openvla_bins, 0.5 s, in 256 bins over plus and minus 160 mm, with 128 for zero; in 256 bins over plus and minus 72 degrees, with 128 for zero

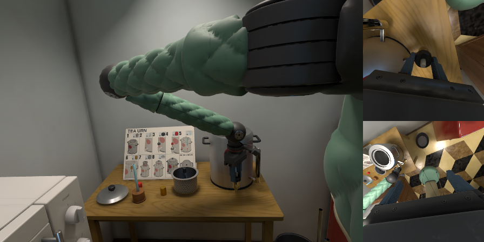R 541 -358 769, 8 97 25, 96 -1 -27, 110. L 242 247 889, 9 96 25, -70 24 -67, 40. Base. Camera 595, -8 -96 -25

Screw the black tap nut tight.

128 128 128 128 128 128 255 129 129 129 124 84 118 119 128 128 128
